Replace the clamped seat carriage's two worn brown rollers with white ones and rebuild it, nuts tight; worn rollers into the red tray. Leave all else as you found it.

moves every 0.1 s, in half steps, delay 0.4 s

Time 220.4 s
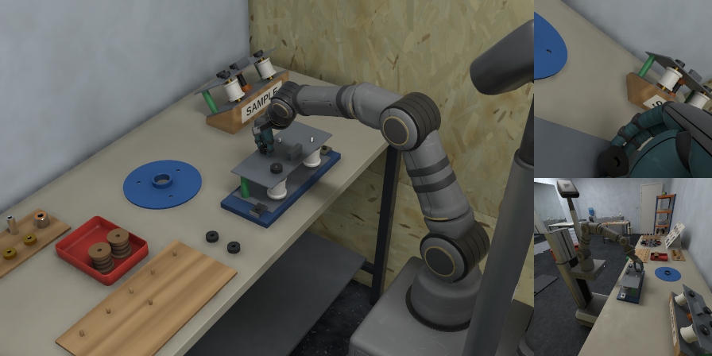C537 R493723579501600500458500591029t513518605i520559605m505560605e560656503

R437500490500488500500
R438500446501482502500t501505499
R472500425t507510500
R540500455501502502500t509514499
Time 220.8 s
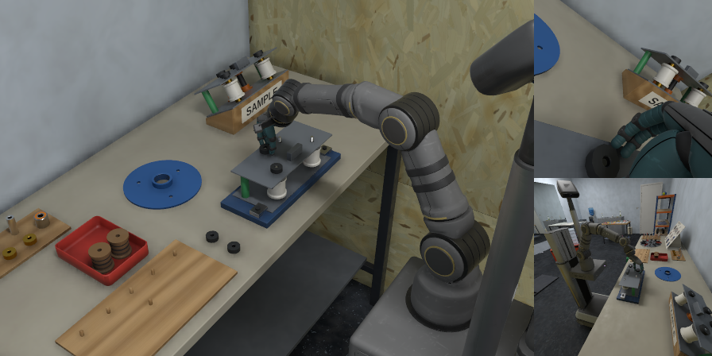C537 R495723583501600500461500592033t513515605i520560605m505560605e560657504

R592500502500516500500t503505500
R577500551500520500500t500499500
R534502574m498491498
R465502544499500498500i498492499m499494499
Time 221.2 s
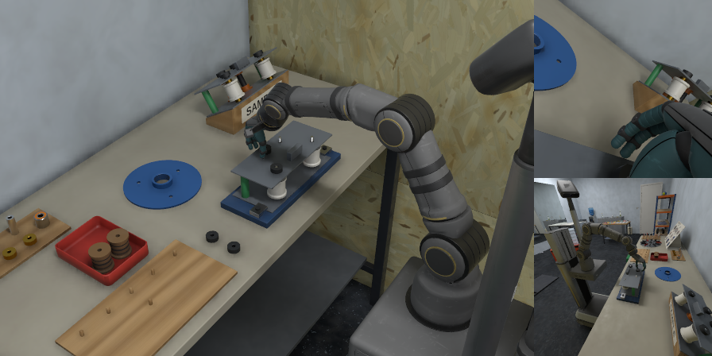C537 R488723576500600500455500589030t512517604i520560605m505560605e558657503

R411502498499484498500i500497500m500499500
R426502449500480500500i500499500
R468500425t507504500
R536500453501502502500t511511500
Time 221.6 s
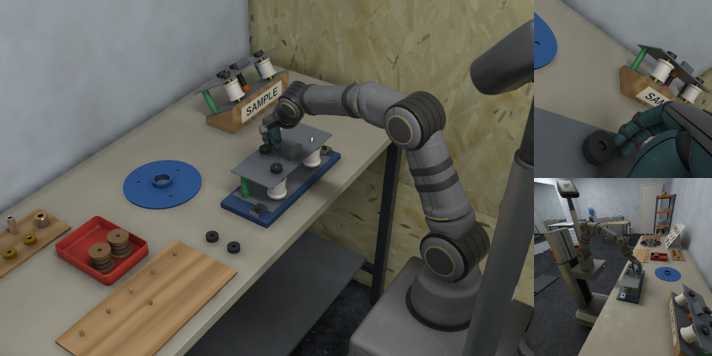C537 R498723582500600501462499593030t513518604i520562605m505561605e562655502

R589500502500516500500t504505500
R575500552498520501500t501501500
R535502575t499500500m498491498
R465500544499500498500m499493498e470534545
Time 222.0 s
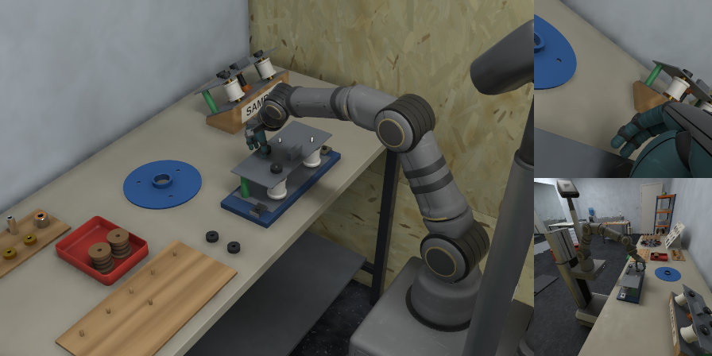C537 R488723576500600501455500589032t511516604i520560605m505560605e558657503

R411500498499486498500m500498499e462532533
R426502449500480500500e484508499
R468500425m500501501
R537500455501502502500t512511501
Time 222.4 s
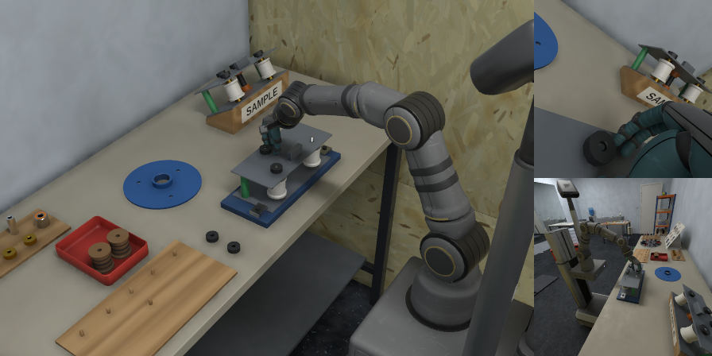C537 R497723582500600500462500592030t513518604i520561606m505561605e561655502

R590498503500516500500t504504500
R577498551500522500500t501501500
R534502574m498491498
R465502544499500498500m499494498
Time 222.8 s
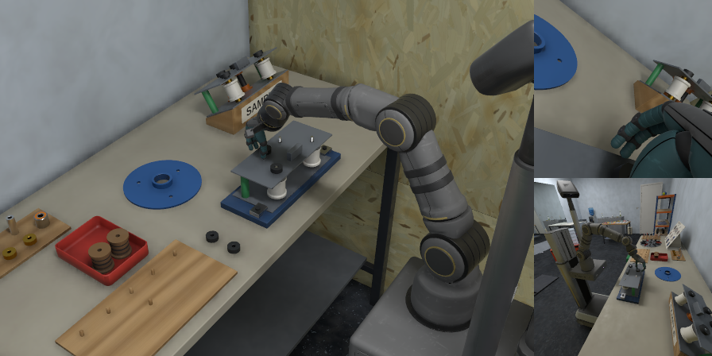C537 R488723576500600500454500589032t511516604i520560605m505560605e558658504

R411502498500484500500m500498499
R426502449500480500500
R468500425m500501500
R537500455501502502500t511511500
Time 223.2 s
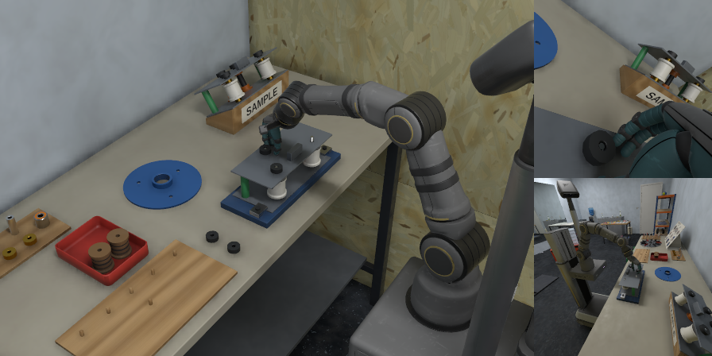C537 R497723582500600500462500593030t513518604i520561606m505561605e562655502

R590500503500516500500t504505500
R575498552500520500500t501501500
R540502575499518498500t499500500m498491499
R501500543499506498500t499499500m499491499
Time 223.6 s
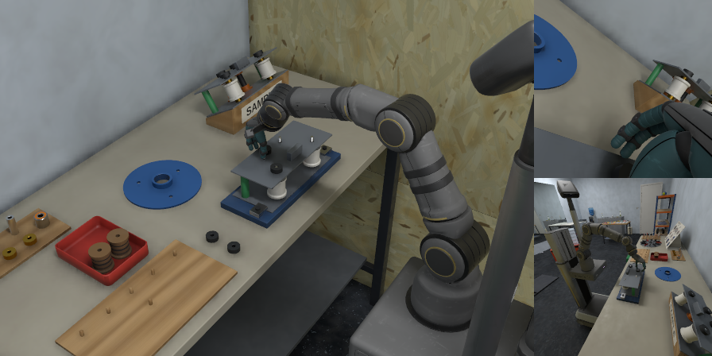C537 R488723576500600500455500589032t511516605i520560605m505560605e558658503

R468500496500494500500m500497500
R466500472500490500500m501500500
R479500473m500501500
Rm500501500
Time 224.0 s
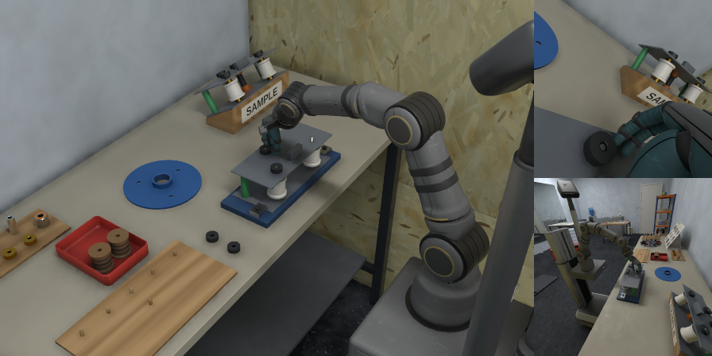C537 R498723582500600500462500593030t513519604i520562606m505562605e562655502

hold
hold
hold
hold
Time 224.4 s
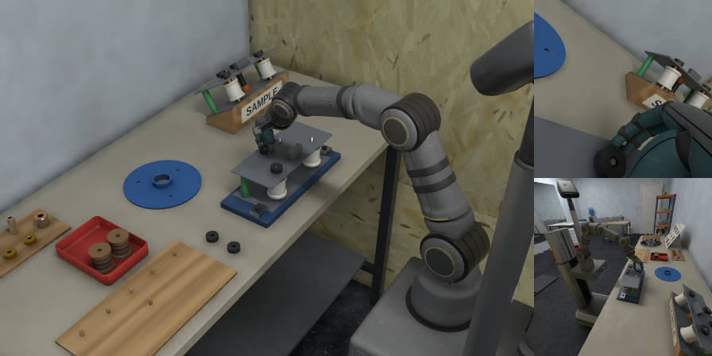C537 R493723579500600500459500591030t512517604i520560605m505560605e560656503

R501498502500498500500t500503500i500497500m500498500
Rt500505500i500495500m500495500
Ri500495500
Rt500499500i500499500m500495500
R498500501t500506499i499496499m500498499
Rt501519495i499491497m500493497
Rt503530489i498485495m499488494
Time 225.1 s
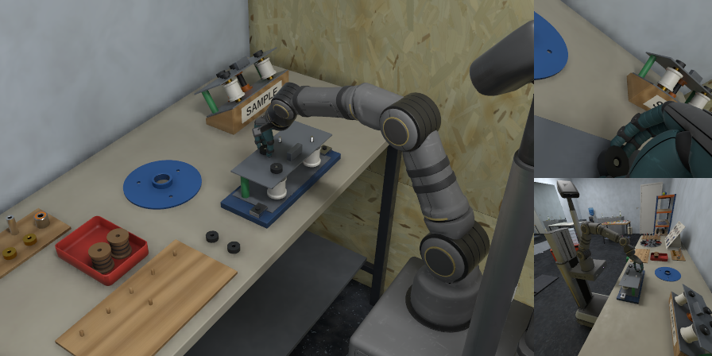C537 R493723579500600500458500591027t513519604i520558605m505559605e560656502

Rt504532487i498484495m499486494
Rt504532487i498484495
R501498502500502500500
R501498502500504500500
R501500502500510500500
R498500501500516500500
R498500501500528500500
R498498501500540500500
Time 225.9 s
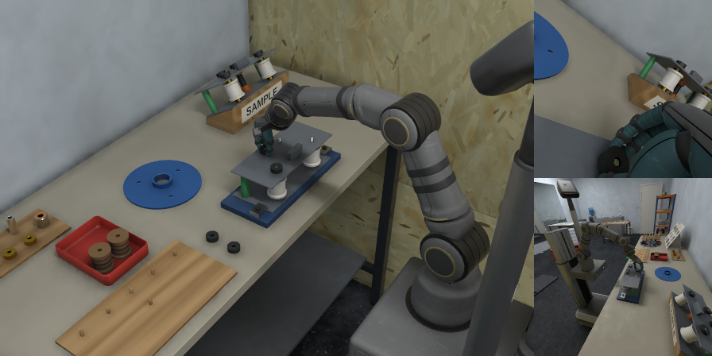C537 R493723579500600500458500591022t513522604i520556605m504556604e560656503

R499498503500550500500
R501500502500558500500
R501500502500564500500
R501500502500566500500
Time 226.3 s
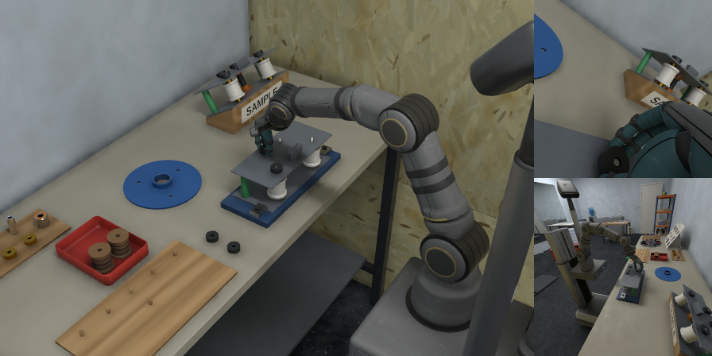C537 R493723579500600500464500593021t512522604i521556605m504556605e559657502

R501500502500566500500t511531487m500484494
R501500502500562500500
R503498501502554499500t514531487m500484493
R503498501500544500500
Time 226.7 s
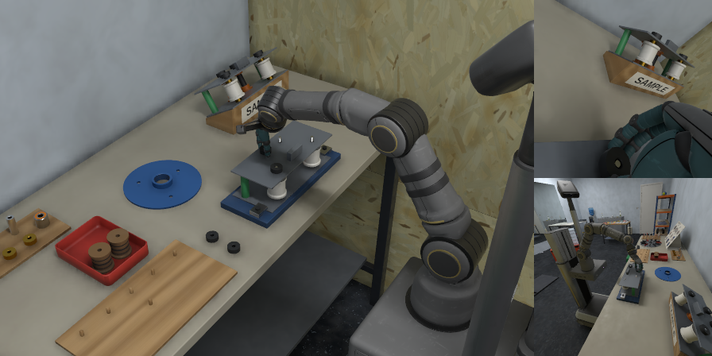C537 R493723579500600500491500600021t507522604i521554605m505557605e554659501

R503500501500536500500t516531487
R503498501500530500500
Rt518531486i496486494
hold
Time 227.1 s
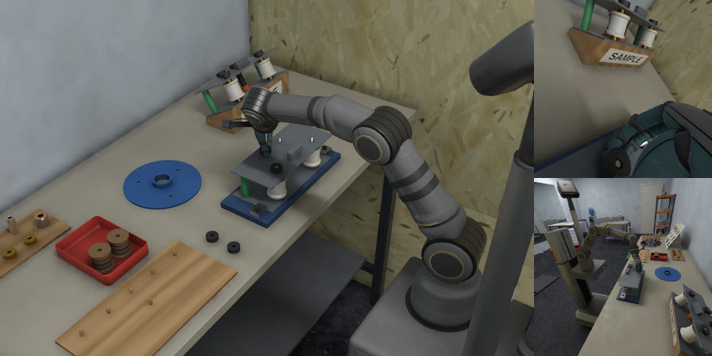C537 R492723579500600500523500597020t505523603i522554605m506557605e547663501

Rt519532486i495485494
R500498500500504500500
Rt520532485
hold
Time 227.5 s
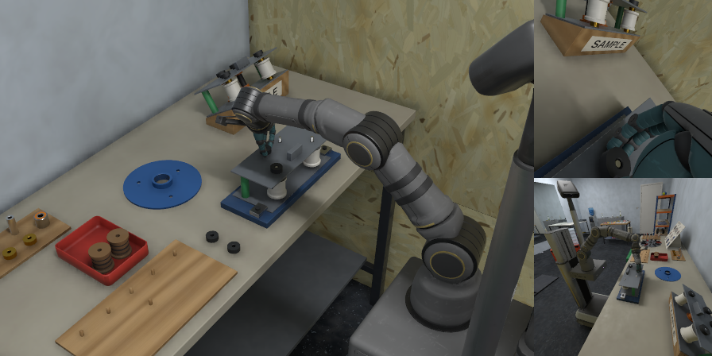C537 R493723579500600500539500592020t505523603i522554605m506557605e544666502

Rt515525491i498488496m498487495
Rt506509499i499496499m499496499
Rt500499500i500501500m500501500
Rt500499500m501501500
Rt501498500i500502500m501502500
Rt501498500i500502500m500502500
R501500502t502493500i500505500m500505500
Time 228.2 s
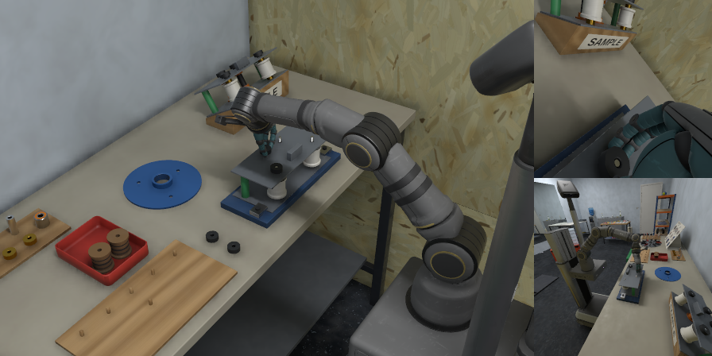C537 R493723579500600501541499591022t505522604i521555605m506557605e543667502

Rt505492501i499509500m499508500
Rt506495501i499506500m499505500
Rt506498501i499503500m499501500
R500496500
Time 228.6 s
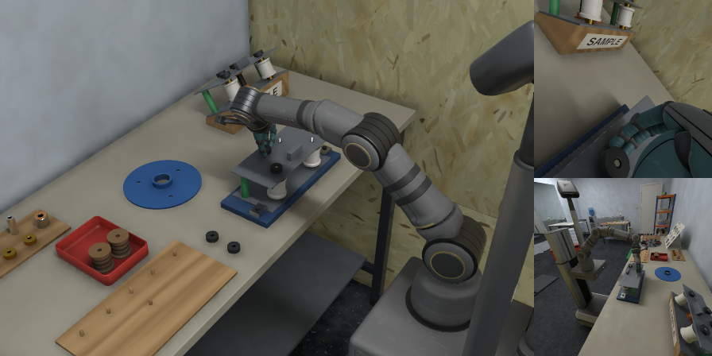C537 R493723579500600501541499591027t505520604i521558605m507560605e543667502

R498474494t502501500i500499500
R496454481500498500500t501500500
R485450443500492500500
R472462400500488500500
